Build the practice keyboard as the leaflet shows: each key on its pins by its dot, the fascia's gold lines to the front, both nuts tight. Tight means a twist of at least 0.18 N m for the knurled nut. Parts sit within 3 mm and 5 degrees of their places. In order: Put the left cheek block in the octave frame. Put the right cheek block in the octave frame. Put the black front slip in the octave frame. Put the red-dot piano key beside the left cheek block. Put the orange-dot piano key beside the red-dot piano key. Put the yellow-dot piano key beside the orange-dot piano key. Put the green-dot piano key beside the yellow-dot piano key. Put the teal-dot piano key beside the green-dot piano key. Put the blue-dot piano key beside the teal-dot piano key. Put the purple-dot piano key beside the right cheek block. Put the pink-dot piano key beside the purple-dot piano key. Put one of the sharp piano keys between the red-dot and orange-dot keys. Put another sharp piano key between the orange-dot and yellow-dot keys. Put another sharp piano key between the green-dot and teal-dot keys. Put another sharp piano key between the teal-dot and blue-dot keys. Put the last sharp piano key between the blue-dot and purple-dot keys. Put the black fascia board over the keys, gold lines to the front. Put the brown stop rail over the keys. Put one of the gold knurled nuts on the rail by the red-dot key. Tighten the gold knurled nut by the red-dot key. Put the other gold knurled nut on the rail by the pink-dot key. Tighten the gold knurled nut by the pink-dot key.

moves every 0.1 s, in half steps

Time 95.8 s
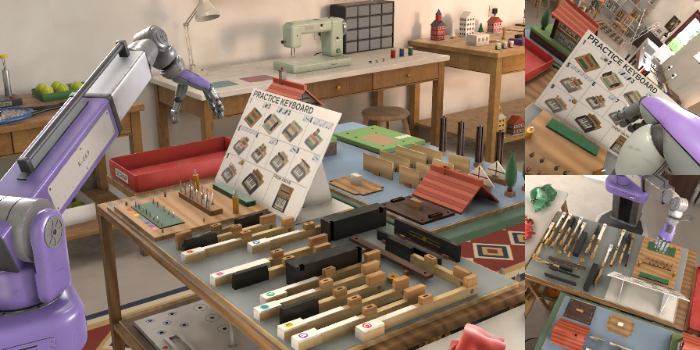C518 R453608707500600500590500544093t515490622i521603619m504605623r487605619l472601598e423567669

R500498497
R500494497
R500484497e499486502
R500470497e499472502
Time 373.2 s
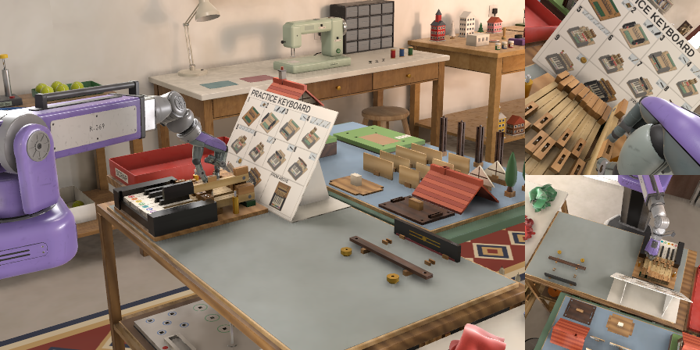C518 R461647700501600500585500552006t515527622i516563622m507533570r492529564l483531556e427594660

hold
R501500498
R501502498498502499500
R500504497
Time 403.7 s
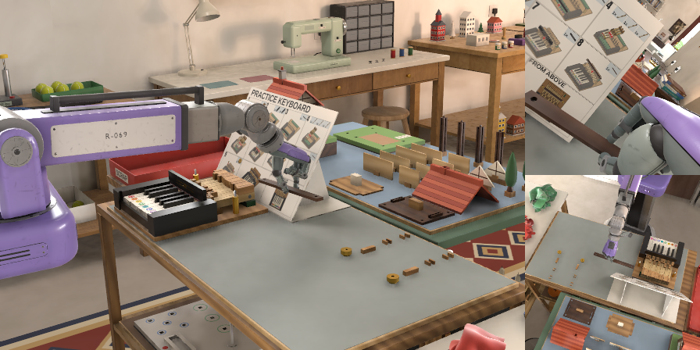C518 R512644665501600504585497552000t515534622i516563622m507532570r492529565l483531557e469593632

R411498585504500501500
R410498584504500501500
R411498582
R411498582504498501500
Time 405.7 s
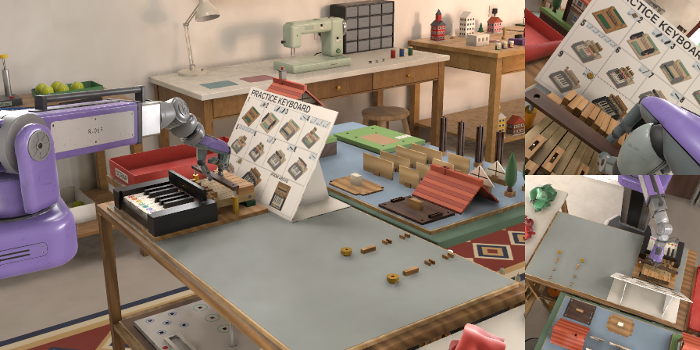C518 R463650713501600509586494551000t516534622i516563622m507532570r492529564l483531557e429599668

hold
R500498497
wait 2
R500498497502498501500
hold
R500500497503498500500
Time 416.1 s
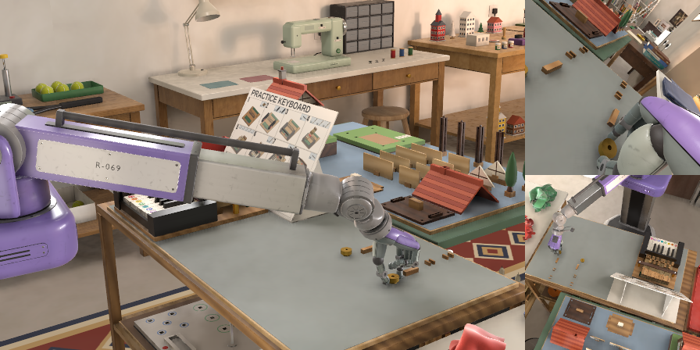C518 R561669592500600500584500554008t515529622i516567623m506536587r491531578l482532570e515614573

Rt502515495i502485497
Rm500498496r500499496l502499496
R497494500t501513496m500498496r500499496l502500496
R497476500m501498496r500499496l502500496
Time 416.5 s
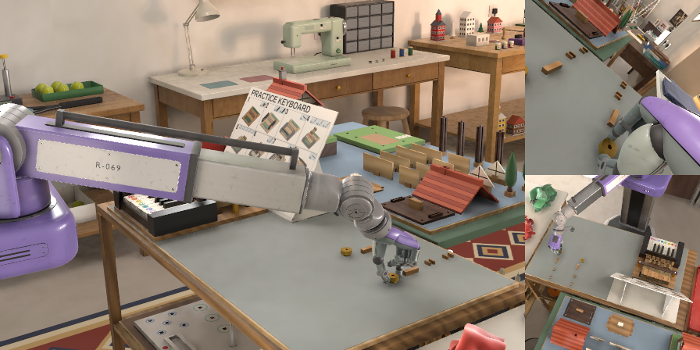C518 R561669592500600500584500554003t515532621i516566623m506534582r492530574l483531565e515613573

R500456500m501499496r500499496l501499496
R500446500m500499496r500499496l500499496
R498450499m500499496r500499496l500499496
R498468499m500499496r500499496
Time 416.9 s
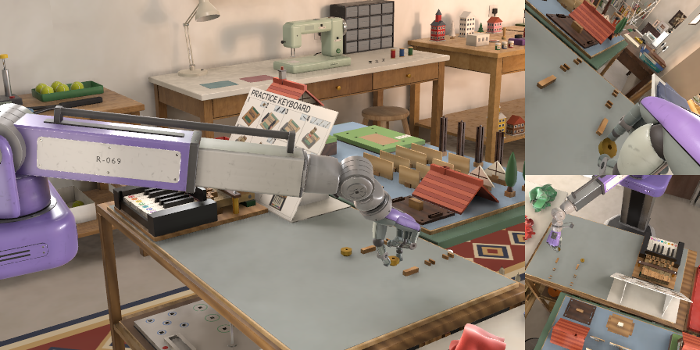C518 R561658592500600500584500554002t515532621i516566623m507532576r492529569l483530559e515605573

R498488499m500499496r500499496l501500498
hold
Rm500500497r500500497l500501499
R498494499
R496478502
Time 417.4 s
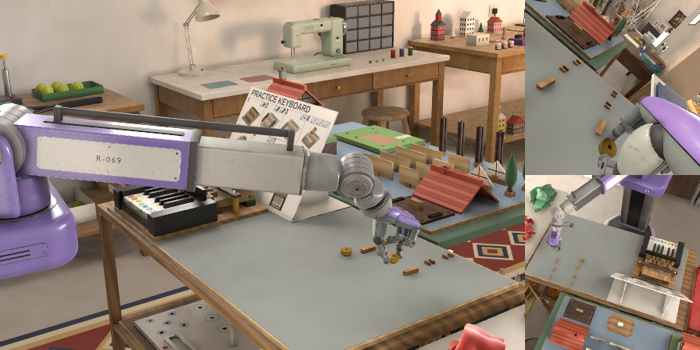C518 R561657592500600500584500554002t515532621i516566623m507532572r492528566l483531557e515604573

R492458509m500501498r500501497
R475440531500498500500
R456436555500496500500
R436450577500496500500
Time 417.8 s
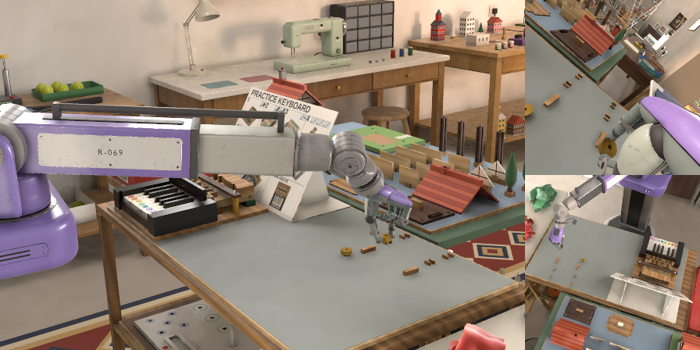C518 R556647598500600500584500555002t515532621i516566623m507533570r492529564l483531556e510594578

R426472592500496500500
R420488600500494500500
R420496603500494500500
R419498601502494501500
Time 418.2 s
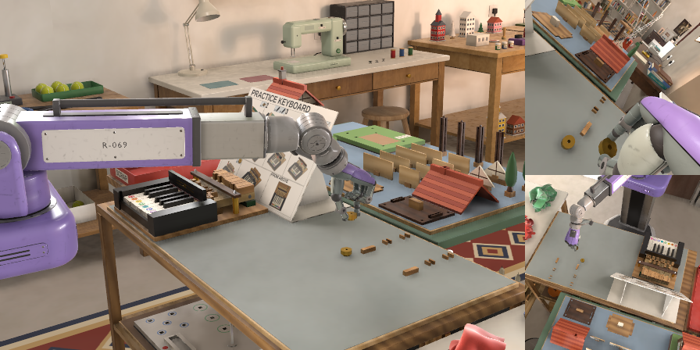C518 R540643619501600499582500558002t515532621i516566623m507533570r492529564l483531556e495591595

R419498601502494501500
R420498600502494501500
R420500600502494501500
R420500600502494501500
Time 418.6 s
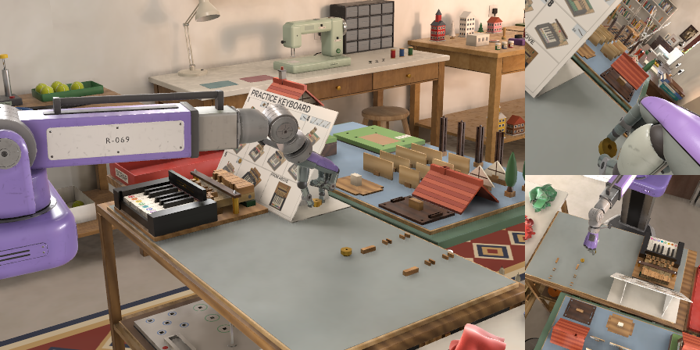C518 R523643641500600500579500561002t515532621i516566623m507533570r492529564l483531556e480591612

R420498600502494501500
R421498598502494501500
R420498600502494501500
R420498600502494501500
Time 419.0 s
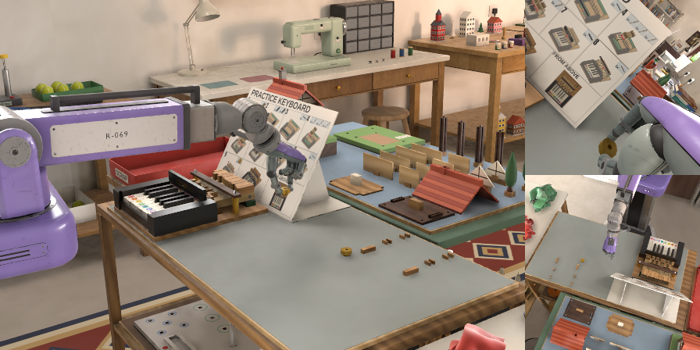C518 R506643663500600500577500564002t515532621i516566623m507533570r492529564l483531556e466591628

R420498600502494501500
R420498600502494501500
R421498601502494501500
R423498600502494501500
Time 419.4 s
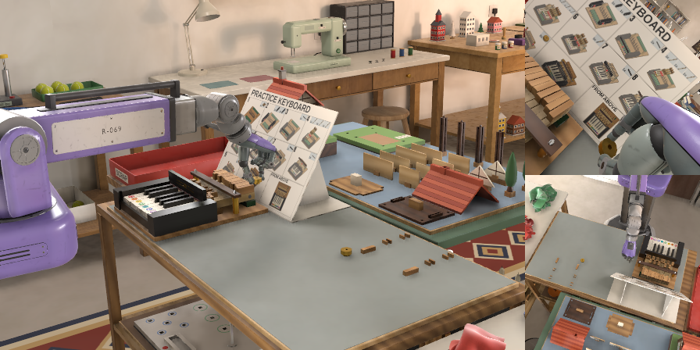C518 R491643682500600499574500567002t515532621i516566623m507533570r492529564l483531556e453591645

R420498600502494501500
R420498600502494501500
R421498598502494501500
R421498598502492501500
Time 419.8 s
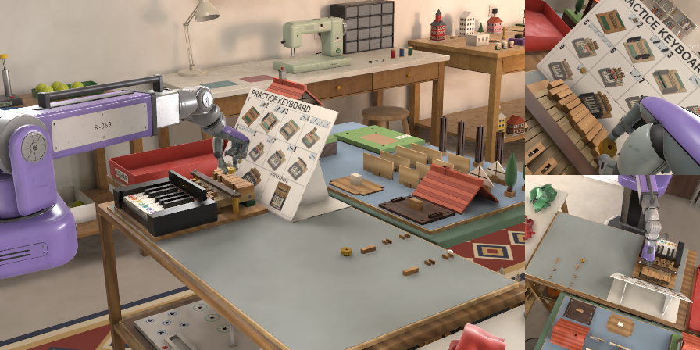C518 R471643707500600499571501570002t515532621i516566623m507533570r492529564l483531556e440591664

R422498597
R424498595502494501500
R427500590502494501500t502512496i501487497
R436504580503494500500
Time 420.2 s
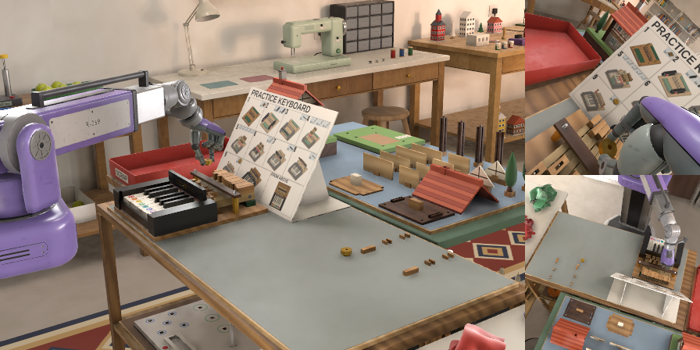C518 R455643728500600499568501573002t515532621i516566623m507533570r492529564l483531556e428591682

R446512567
R464522545502498501500
R484528520
R493518505
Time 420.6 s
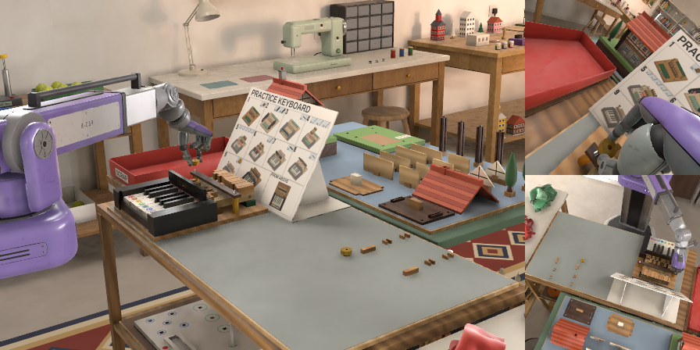C518 R447648738500600500567500574002t516531621i515565623m507533570r492529564l483531556e422595691

hold
hold
hold
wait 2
R503498497
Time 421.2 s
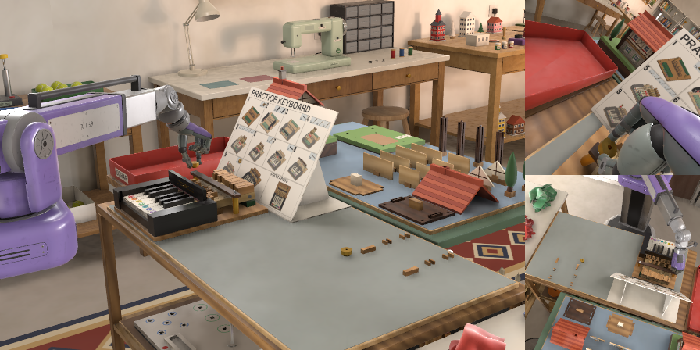C518 R446649738500600500567500575002t516531621i515565623m507533570r492529564l483531556e422596691

hold
hold
R500498497
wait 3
R500500497
R501502498
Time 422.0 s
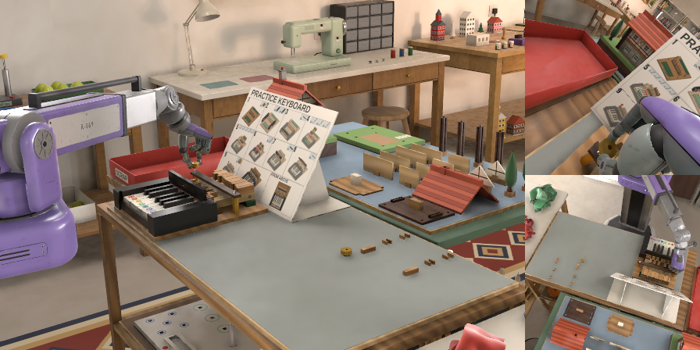C518 R446649738500600500567500575002t516531621i515565623m507533570r492529564l483531556e422597691

R501504498t500512496i502487497
R500506497
R500506497
R500504497
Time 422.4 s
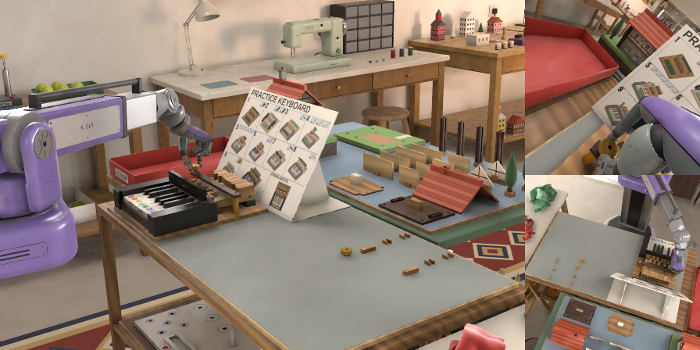C518 R447651738500600500567500575002t515531621i515565623m507533570r492529564l483531556e422598691

R500504497
hold
R501500498
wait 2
R501498498500520500500t501515495i502484496
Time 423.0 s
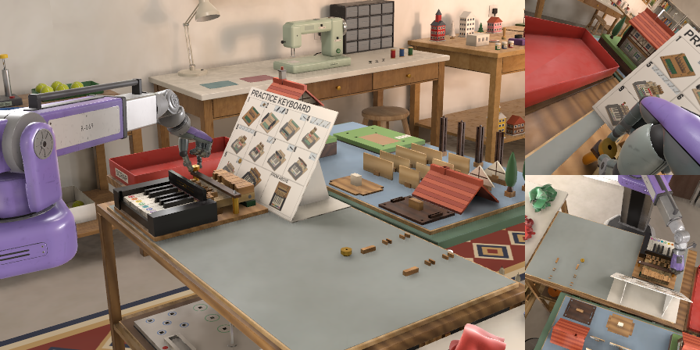C518 R447652738500600500567500575003t515531621i516565623m507533570r492529564l483531556e422599691

R500500500500544500500t501519493i503480494
R500500500500570500500t501520493
R501500498498592499500t502521492i503480494
R501500498498602499500t503521492
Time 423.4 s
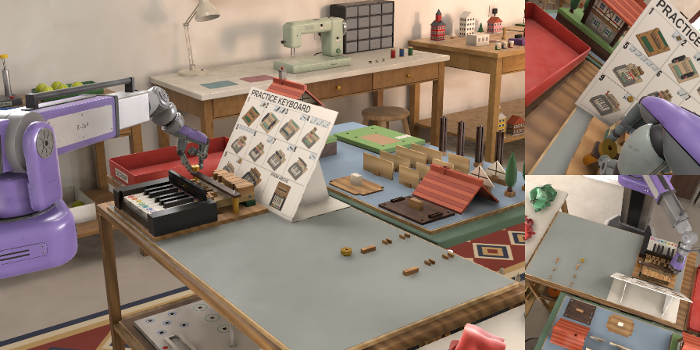C518 R447652738499600500594501535002t514531621i515564622m507533570r492529564l483531556e415599701

R500500497498602499500
R500500497498604499500
R501500498497604500500
R501500498497604500500
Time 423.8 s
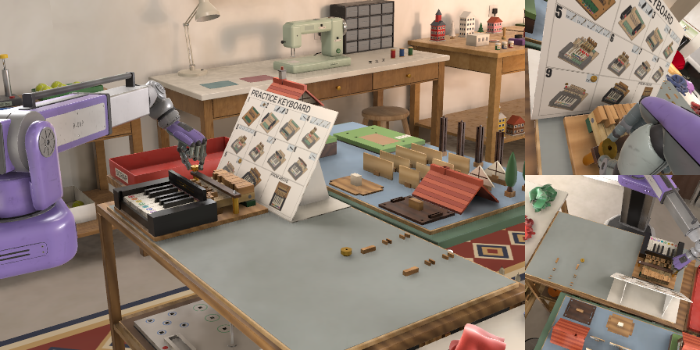C518 R447652738500600501592500461002t514531621i515564622m507533570r492529564l483531556e414599721

R501500498497600500500
R501500498499582502500
R501500498499560502500
R500498497499532502500
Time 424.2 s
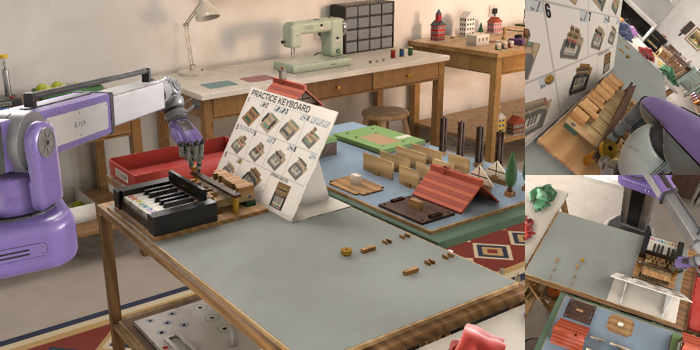C518 R447652739501600501554500416002t513531621i515564622m507533570r492529564l483531556e422599735

hold
R500500497499502502500
hold
Rt504516494i503485496
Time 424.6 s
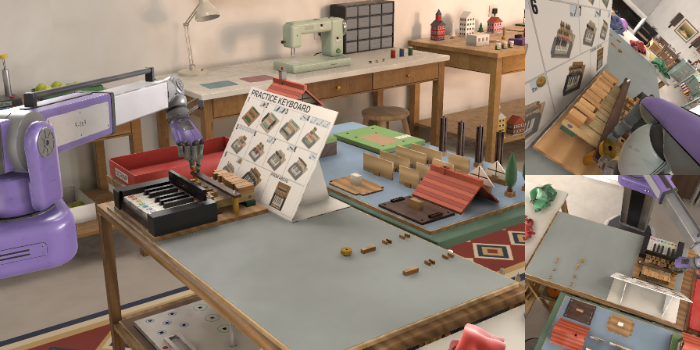C518 R447652739500600500549500413002t513531621i516564622m507533570r492529564l483531556e423599736

Rt501506498i501495499r500500499
Rt500499500i500501500r500500499l499500500
Rr499500500l499500500
Rt500499500r499500500l501500500
Ri500501500r500500501l501500500
Rt500498500i500503500r501500500
Rt500498500
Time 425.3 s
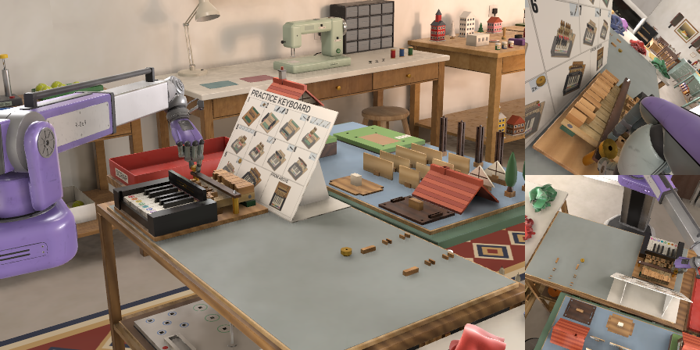C518 R447652738500600500549500413007t513528621i516567622m507533570r492529565l483531556e423599736

Rt500498500
Rt501496500i500502500m500500503r499500503l500499504
R500496497500492500500i499502500m500501510l500500504
R500494497502452501500m500501507r499501509l500501507
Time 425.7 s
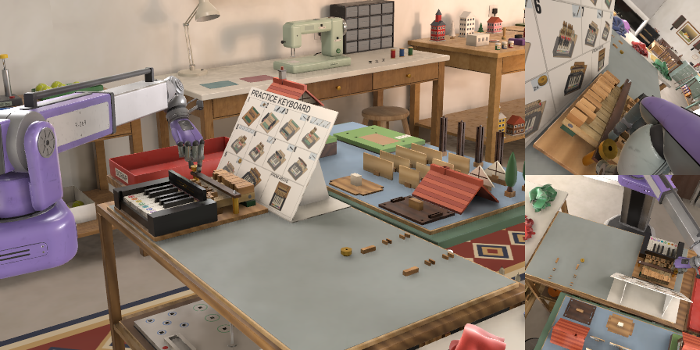C518 R447652739499600500555500416012t514524621i515570622m507533576r492529568l483531559e423599736

R498492499502408501500m499503510l500501506
R500492497500386500500t501500500i500501500m499502507l500501509
R500494497501382498500m499502507r500502505l500501508
R500496497503382500500m500501504r500501503l500501502
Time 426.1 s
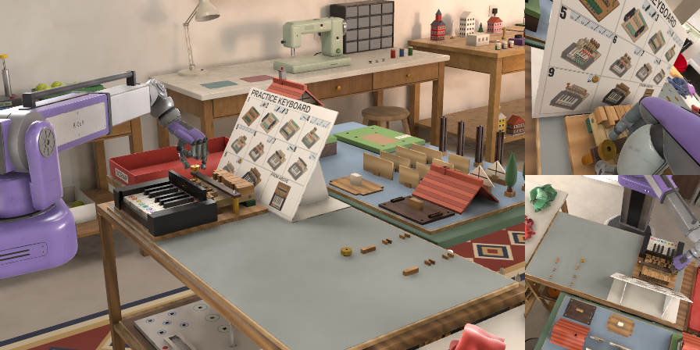C518 R447651739499600499599501483014t515524621i515571622m506535585r492531577l482532568e414598719

R500496497503382500500m500501503r500501502l500501502
R500498497503382500500l500501502
R500498497503382500500
R501498496504386501500
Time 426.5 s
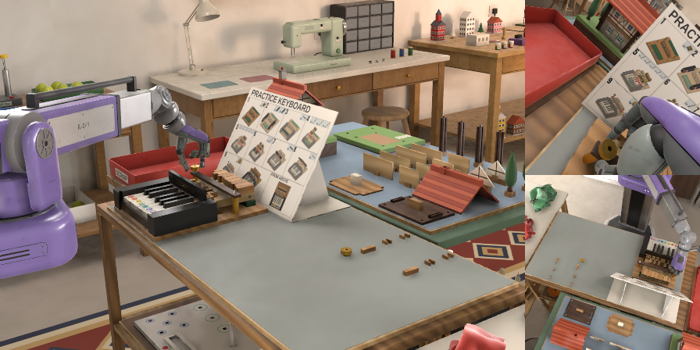C518 R446651739499600498583502555015t515524621i515571622m506536587r492531578l482532570e418598697

R501496496504390501500l500500501
R503496497504392501500
R503496497504394501500
R504496498503392503500
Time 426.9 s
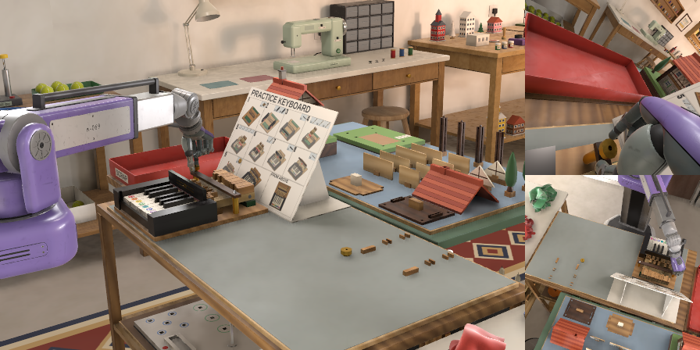C518 R446651738501600498508502600015t515524621i515571622m506536587r492531578l482532570e434598688

R503496500502386504500
R503496500502384504500
R501496498502380504500
R501498498500380503500
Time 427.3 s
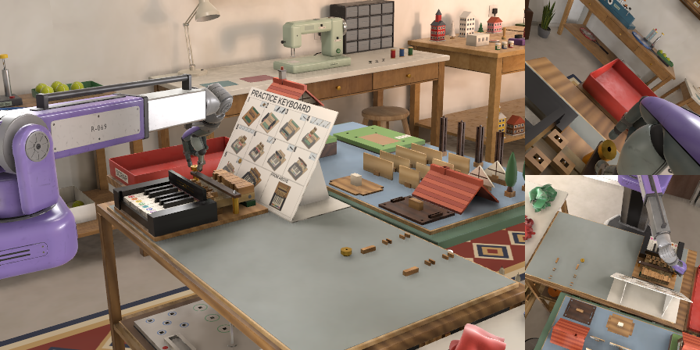C518 R446651738501600499430501571015t515524621i515571622m506536587r492531578l482532570e453598697

R501498498500382503500
R501500498499382504500
R501502498497382503500t500499501i500503501
R501502498499412502500t500503501i500500501
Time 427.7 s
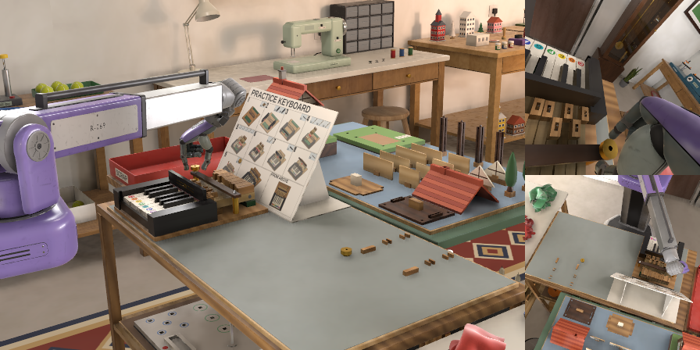C518 R447652738500600500400500495016t515523622i515573623m506536587r492531578l482532570e462599719

R500498500499460502500t500504500i500498500
Rt500506500i500493500
Rt500505500i500492499
Rt500504500i500495500
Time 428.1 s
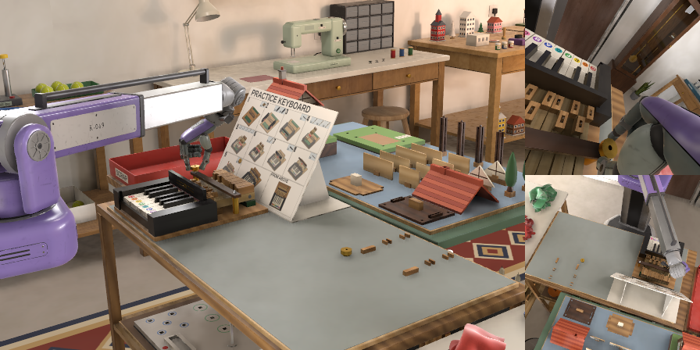C518 R447652739500600500401500486008t515529622i515567623m506536587r492531578l482532570e462599724

Rt500500499i500501500
Rt501508497i501492499m500500498r500499498l501500499
Rt502517494i503483496m500498496r500499496l501499496
Rt502522492i503477494m500498496
Rm500498496r500499496l502499496
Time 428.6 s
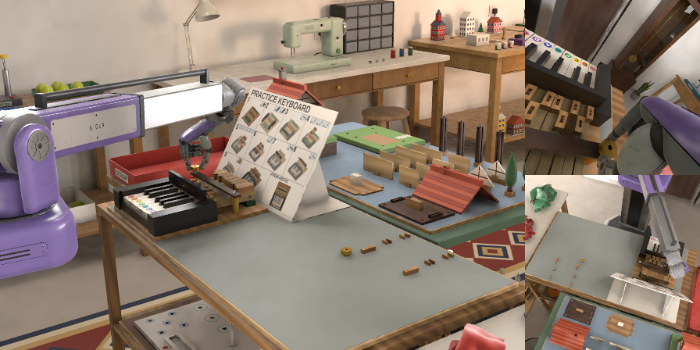C518 R447652739500600500401500486005t516530621i516565623m506535584r492531576l482532568e462599724

R500496497500512500500t502522492m501498496r500499496l502500496
R500496497500534500500i504478494m501499496r500499496l501500496
R500498497500562500500m500499496r500499496l501499496
R500498497501588498500m500499496r500499496l500499496
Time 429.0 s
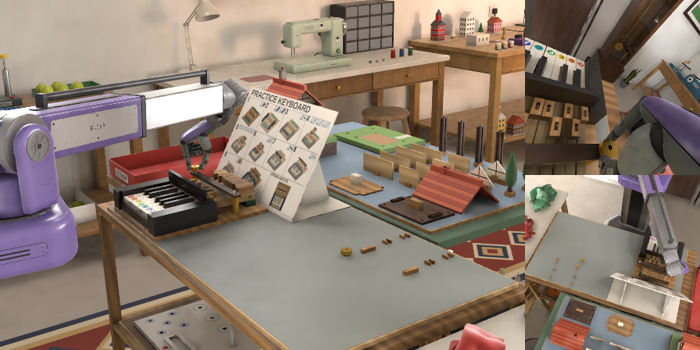C518 R447652739500600499400500510002t513531621i517565623m507533579r492529571l483531562e462599718

R500498497501604498500t505521492m500499496r500499496l500500496
R500498497500606500500m500499496r500499496
R500498497501608498500m500499496r500499496
R500498497501608498500
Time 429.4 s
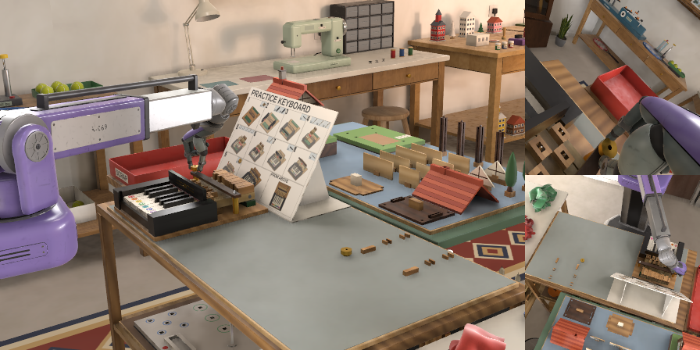C518 R447652739500600498436501577002t513531622i518564623m507532574r492528567l483531558e455599699

R498498496501606498500t506521491m500500497r500500497l501500499
R498498496503606497500
R498498496503606497500
R500498497501606498500t507521492i501479494m500501498r500501498
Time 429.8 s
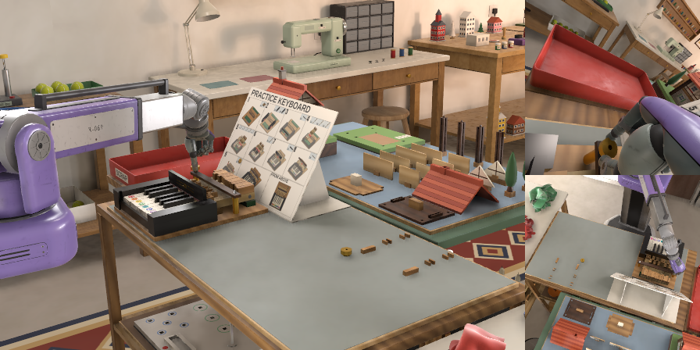C518 R447652738499600499509501600002t513531621i518564623m507532571r492528565l484531557e437599688

R498498499500608497500
R497498497498608496500
R498498499498606496500
R498498499498608496500
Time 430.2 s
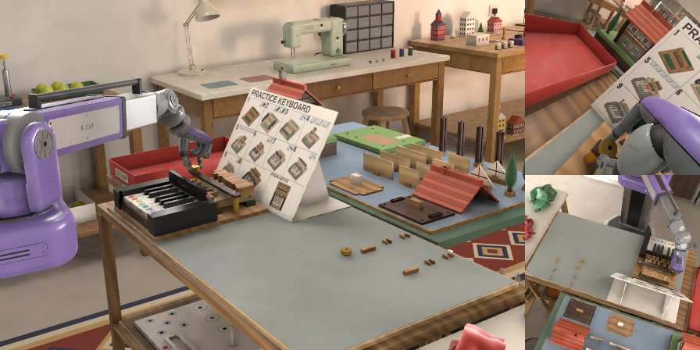C518 R447652738498600499577502564002t516531622i516564623m507533570r493529564l484531556e420599694

R498498499498608496500
R498498499498608496500
R498498499498608496500
R500498500498606499500
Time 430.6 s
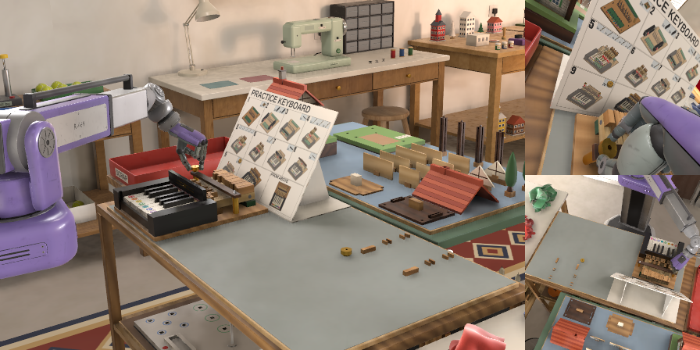C518 R447652738499600501599501490003t516531622i516564622m507533570r493529564l484531556e413599712

R500498500497608500500
R500498500497608500500
R500498500496594499500
R500496500497572500500
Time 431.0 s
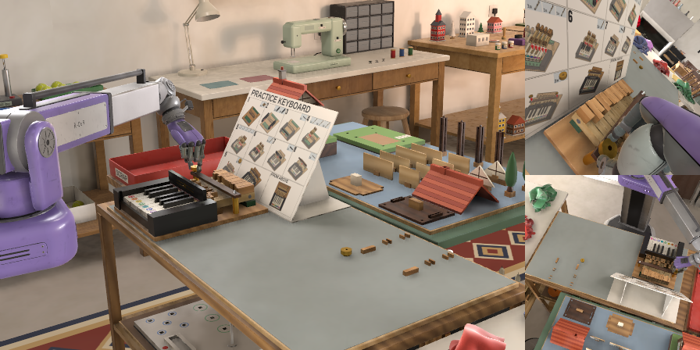C518 R446652738500600501565501424003t516530622i516564622m507533570r493529564l484531556e419599732

R501496498497544500500
hold
R500498500499504502500t505523491i503481495r499500498l500500501
hold
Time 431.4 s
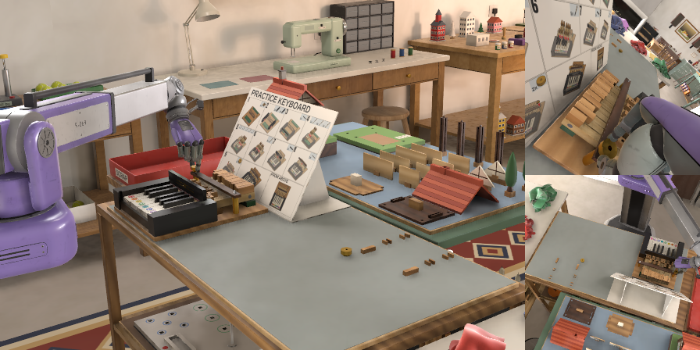C518 R447652738500600500550500413003t515530622i516564622m507533570r493529564l484531556e423599736

Rt505521492
Rt502511497i501491498r500500499
Rt500499500i499500500r501500500l501500500
hold
Ri501500500
Rt501499500i501500500
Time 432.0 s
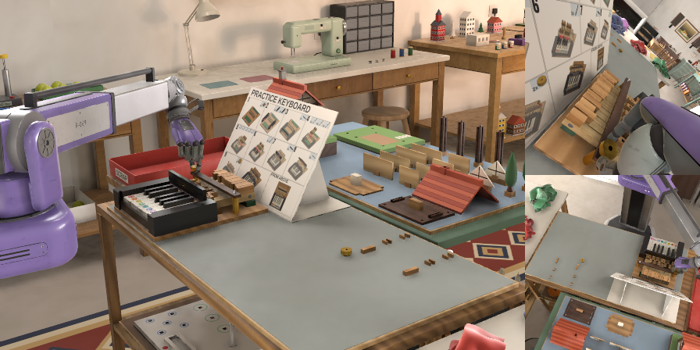C518 R447652739499600500549500413006t515529622i516566623m507533570r493528565l484531556e423599737

Rt501499500i500501500
Rt500495500i499505500m500500502r499500501l500500502
Rt500495500i499506500m500500506r499501505l500499505
R500496497m500500509l499501507
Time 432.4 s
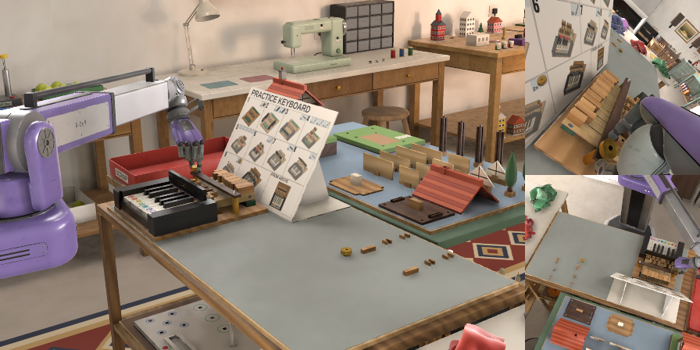C518 R447652739499600500549500413012t515524622i515571623m507533574r492529568l483530559e423599737

Ri500502500m500502508r499502509l499501510
R500496497500470500500m500501505l499501508
R500494497500424500500i500499500m500501503r499502506l500501505
R498492496501394498500m500501503
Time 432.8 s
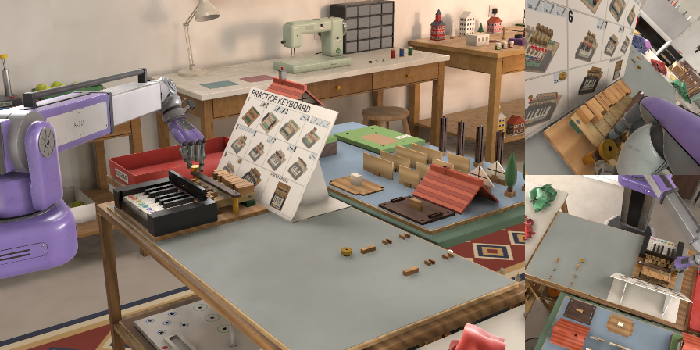C518 R447651739499600499577500436014t515523622i515572623m507534580r491531576l482532567e419599732

R500494497503386500500m499501503r500501502l500501502
R500496497502384501500m499501503r500500501l500501502
R500498497501382498500m500501503
R500498497503382500500m500501503l500500502
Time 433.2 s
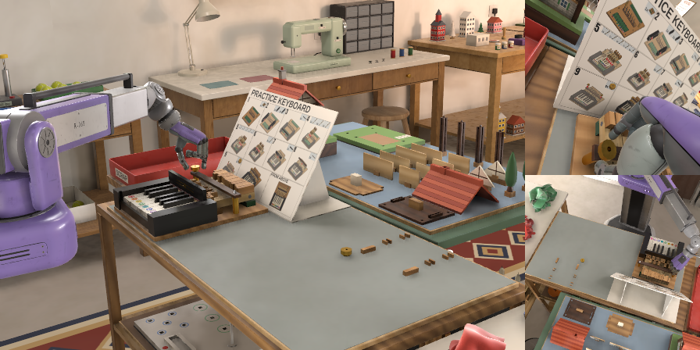C518 R446651739499600498599501515015t515523622i515572623m506535584r491531578l482533569e413598710

R498498496503382500500m500501503
R500498497504384501500m500501502
R501496496504386501500
R503496497504390501500
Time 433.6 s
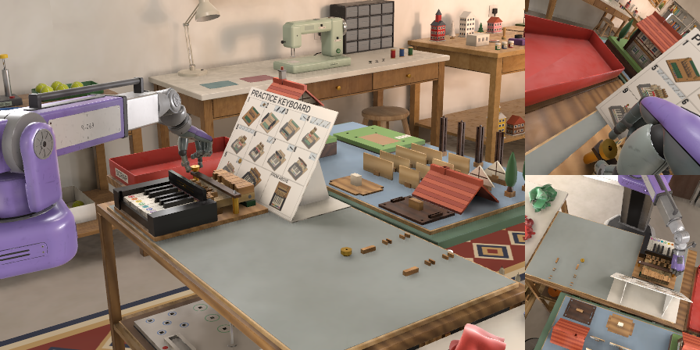C518 R446651738499600498554502584015t515523622i515572623m507536586r491531578l482532570e423598692

R503496497504394501500
R504496498503392503500
R503496497503388503500
R501496498503384503500
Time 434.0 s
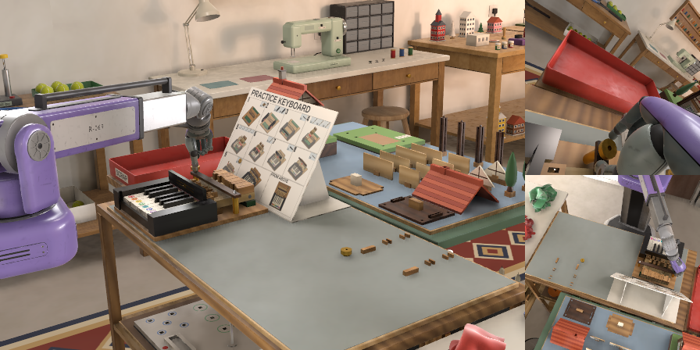C518 R446651738501600499477502597015t515523622i515572623m507536586r491531578l482532570e442598690

R501496498503382503500
R503498500502382504500
R503498500500384503500
R501498498500384503500
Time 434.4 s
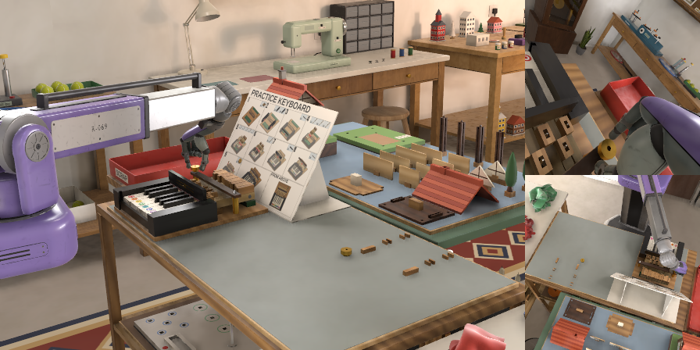C518 R447651738501600500416501555015t515523622i515572623m507536586r491531578l482532570e458598705

R500502497499384502500
R500502500497400503500t500503500i500499500
R500500500497444503500t500505500i500496500
hold
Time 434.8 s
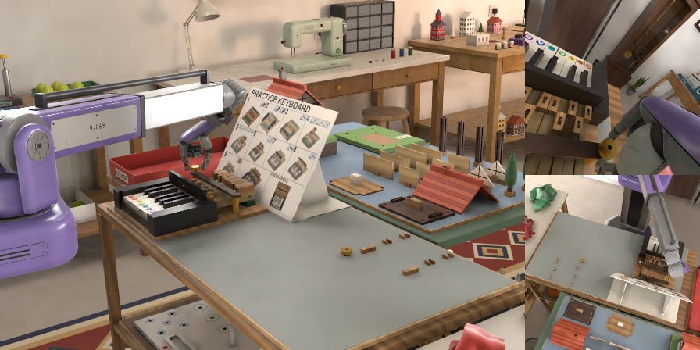C518 R447652739499600500400499491011t515527622i515569623m507536586r491531578l482532570e462600722

Rt499504500i500496500
Rt499504500i500495499
Rt500504500i501495499
Rt500502499i500498500
Rt501510496i501490498m500499498r500499497l501500499
